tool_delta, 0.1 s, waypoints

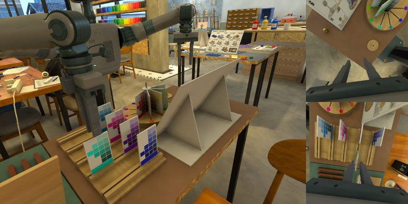R -180 267 408, 0 100 0, 71 0 -70, 21. L 172 241 1019, 0 100 0, -100 0 0, 52. Base. Camera 431, -2 43 90, 100 6 0

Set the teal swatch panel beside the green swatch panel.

R501500522500500499500 L500499500500501500500 B500500500
